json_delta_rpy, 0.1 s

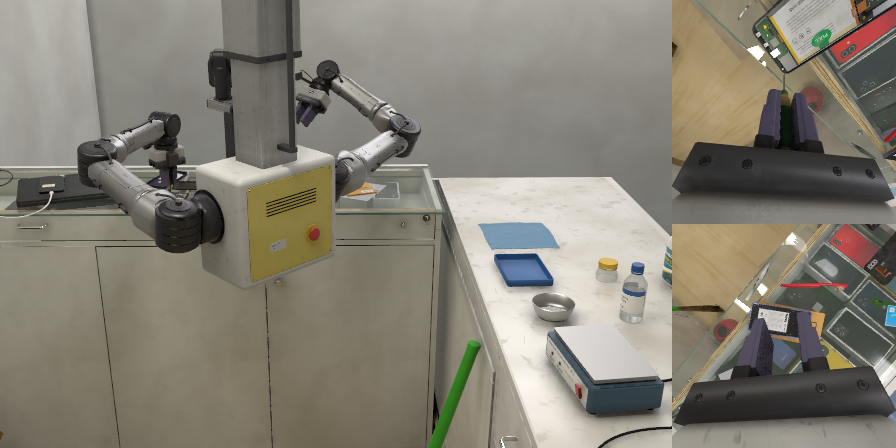R 400 -462 242, 0 71 -70, 99 8 8, 28. L 553 -66 98, 0 0 -100, -12 -99 0, 11. Base. Camera -1476 1177 866, 67 -64 -36, -69 -72 -1

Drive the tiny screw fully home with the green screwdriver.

{"left": {"position": {"x": 0.2, "y": 0.8, "z": -1.7}, "grip": 0.00}}
